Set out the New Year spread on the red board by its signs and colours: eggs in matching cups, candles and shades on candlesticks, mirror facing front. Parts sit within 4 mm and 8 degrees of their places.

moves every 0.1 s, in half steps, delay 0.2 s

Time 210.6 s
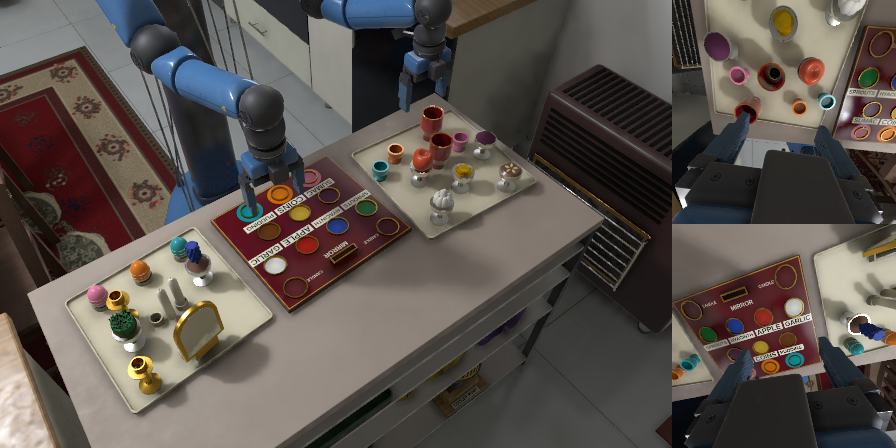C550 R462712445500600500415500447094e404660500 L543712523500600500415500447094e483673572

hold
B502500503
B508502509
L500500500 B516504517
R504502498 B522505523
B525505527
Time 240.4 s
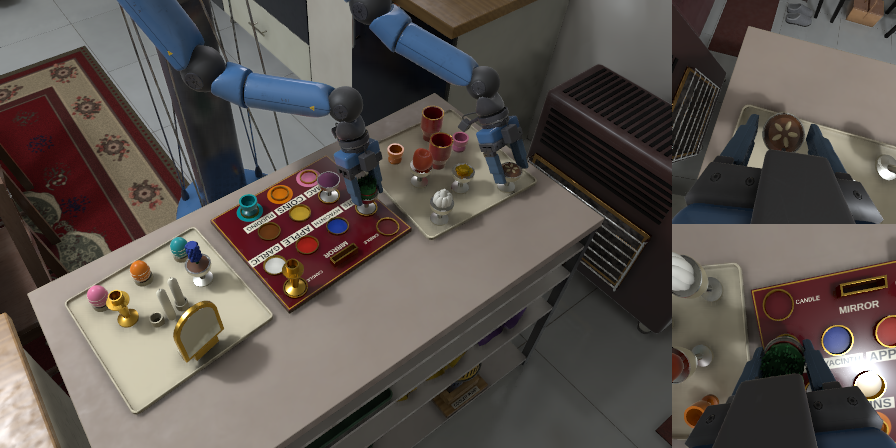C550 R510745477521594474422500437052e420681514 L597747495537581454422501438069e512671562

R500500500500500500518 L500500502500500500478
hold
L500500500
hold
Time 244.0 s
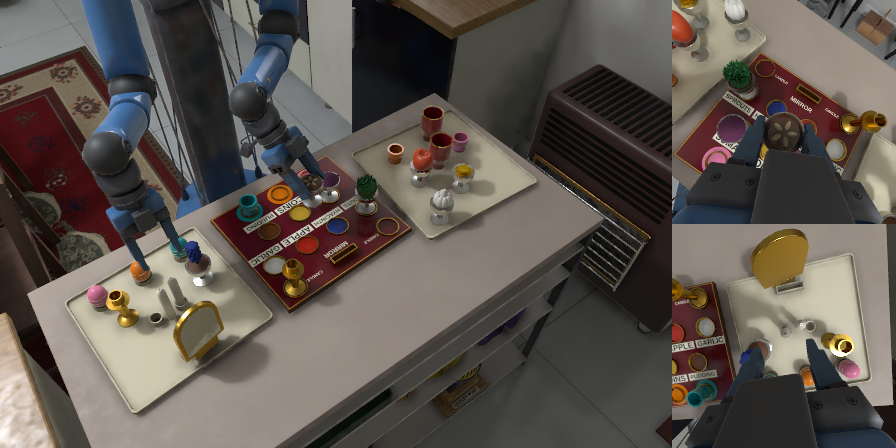C550 R405723416522594473422500437061e381691509 L477727466553581474456500410052e458686561

R427526461 L420538482500492502500
R445522469 L438532487500494502500
R462518479 L456524489500496502500
R480512490 L474516495
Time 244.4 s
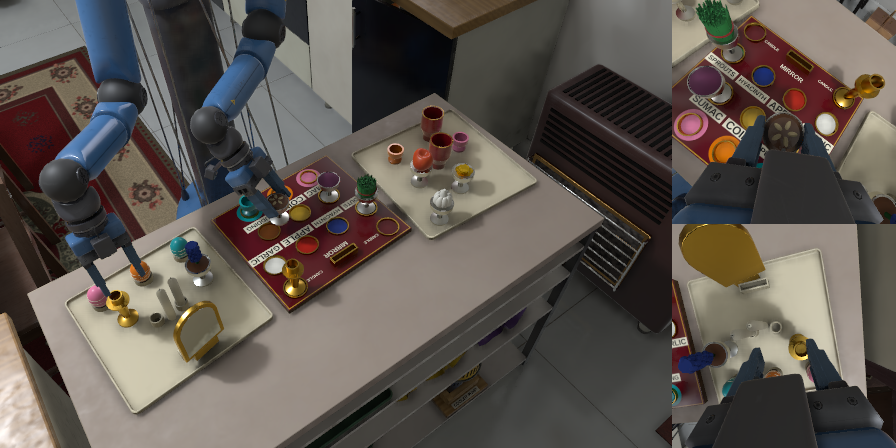C550 R388729407522594473422500438061e377689502 L459736462555580478462500408052e450682552

R492506496 L490508498
R496502498 L496504500500500500500
R498500500
hold
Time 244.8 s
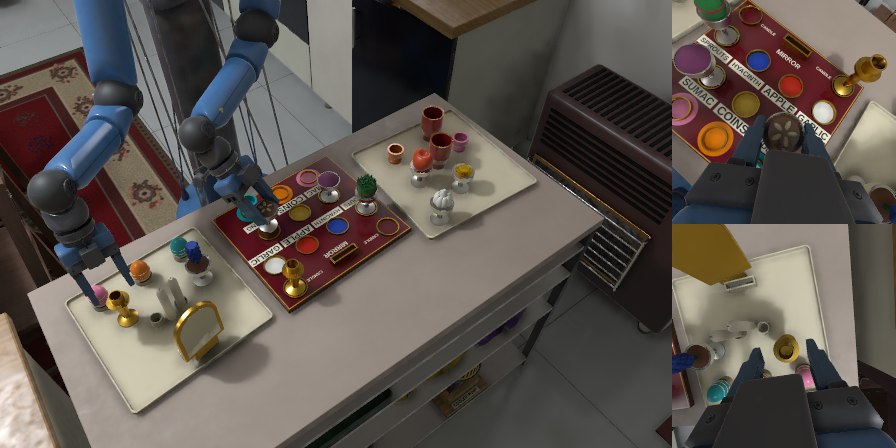C550 R384732404522594473422500438061e376688499 L454739460555581478463500407052e447679548

hold
hold
R500512500 L502506498
R500526500 L502512498
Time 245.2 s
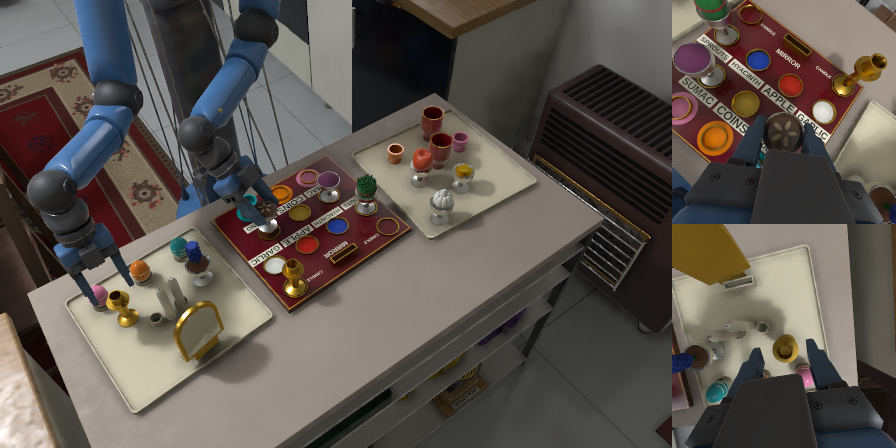C550 R384732404521594473422500438061e376688499 L454739460555581478463500407052e447679548

R500540502 L502516498
R500548502 L500514498
R500540500 L500512500
R500524500 L500510502
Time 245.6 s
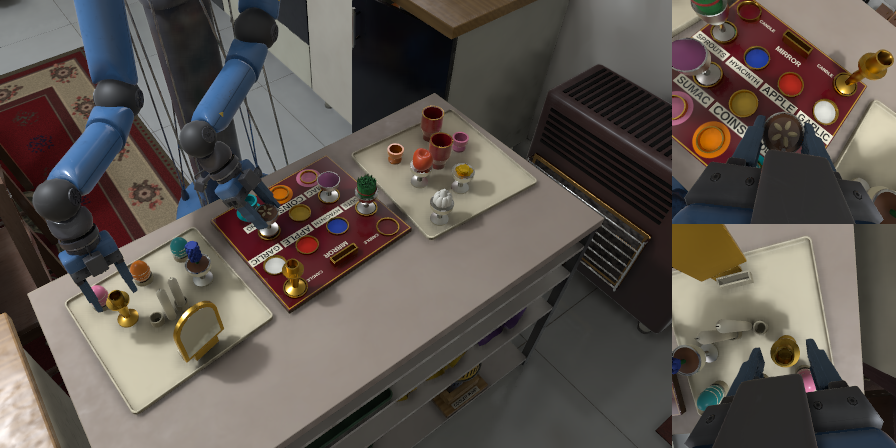C550 R384739404521594473422500438061e376689500 L454742460555581479463500407052e447678547

R500510502 L500506502
R500502502
hold
R500500500500500500477 L500500500500498500518
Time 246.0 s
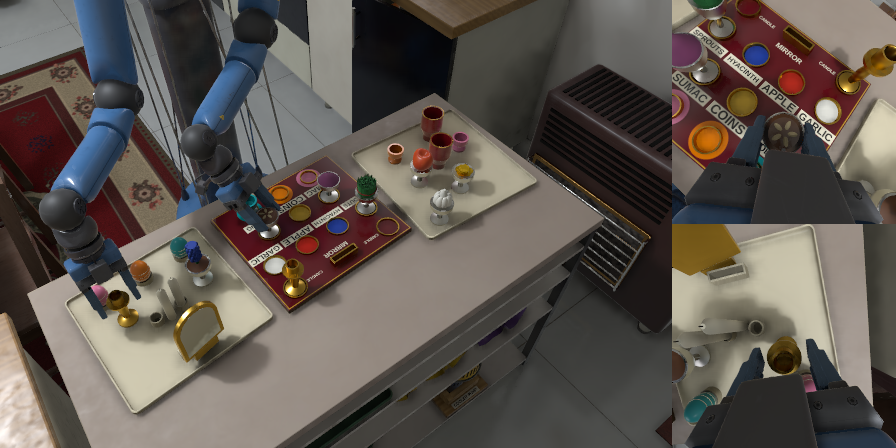C550 R384744404521594473422500438061e376689500 L454744460555581478463500407052e446678546

hold
hold
hold
hold
hold
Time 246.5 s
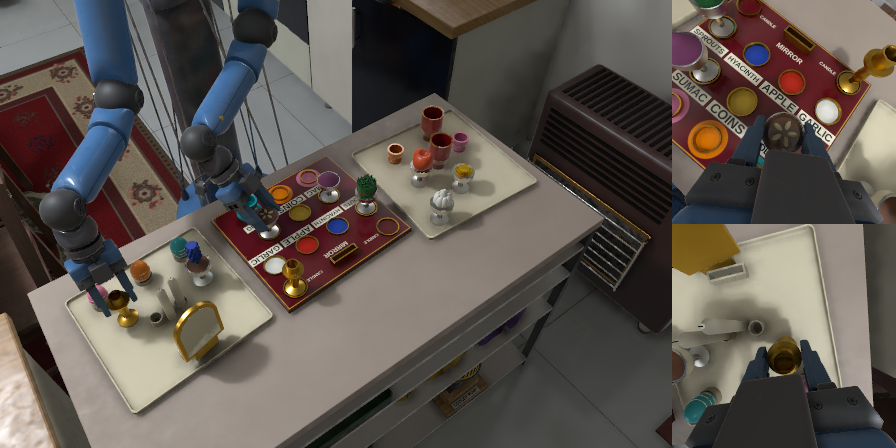C550 R384744404521594473422500438043e376689500 L454744460555581479464500407052e446678546

hold
hold
R500496500 L500498500
R500486500 L500488500
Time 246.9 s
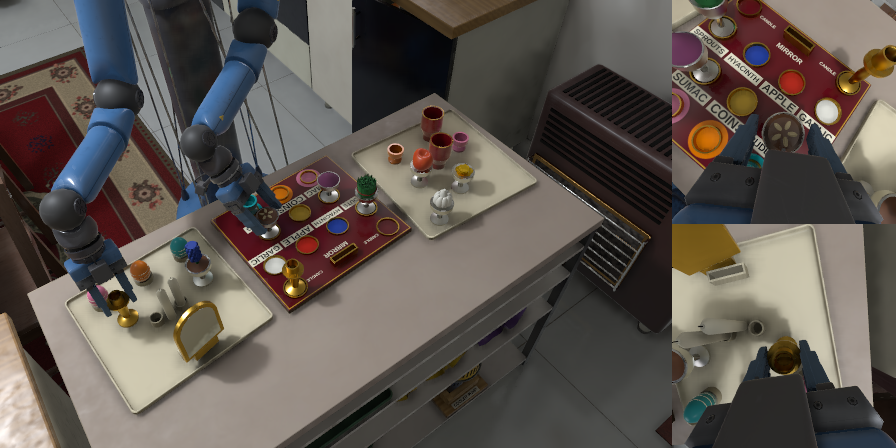C550 R384744404521594473422500438043e376689500 L454744460555581479464500407070e446678546

R502470500 L500476502
R508446504 L504458504
R516426508 L510446506500502502500
R530414515 L534448521502504504500
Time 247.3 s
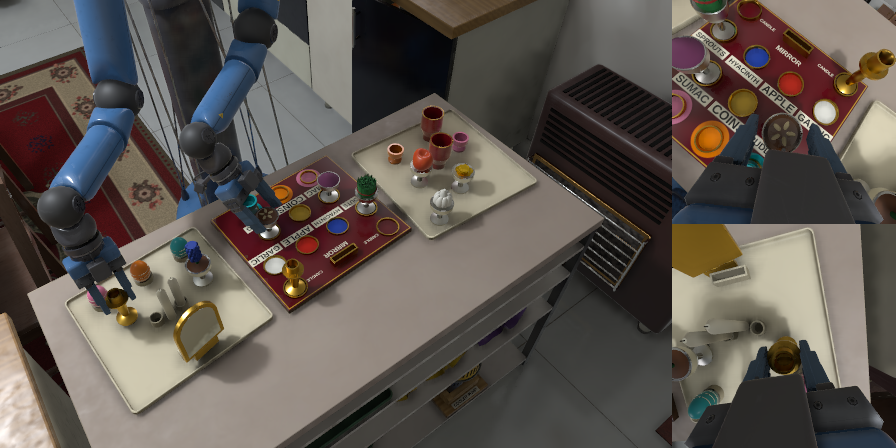C550 R384741404521594473422500438043e376689500 L454741460555581479464500407070e447678547

R546410519 L559458537504506504488
R562420525 L575474543506508504500
R575434529 L581488548508510506500
R585452534 L583496550506510506500
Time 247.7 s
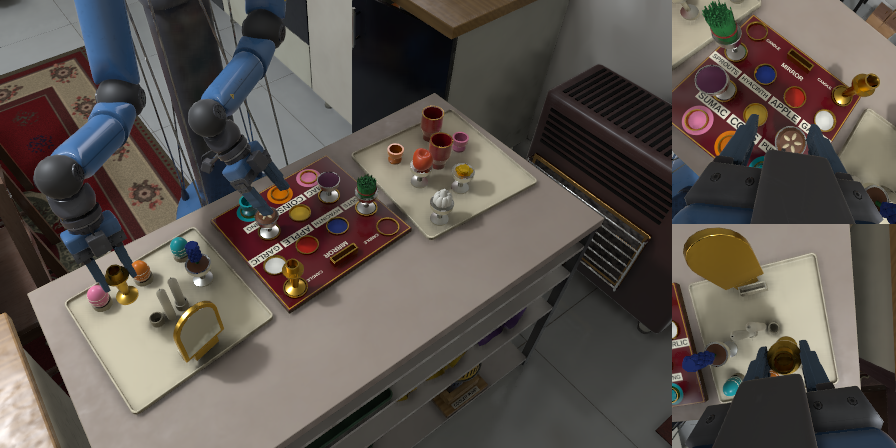C550 R390723407521594473422500438043e378689500 L461730464552582478461500408070e451683554

R591466538 L581498548506508504500
R595478540 L579498548506508504500
R597486540 L579498548506508506500
R597492540 L581498550506510506500
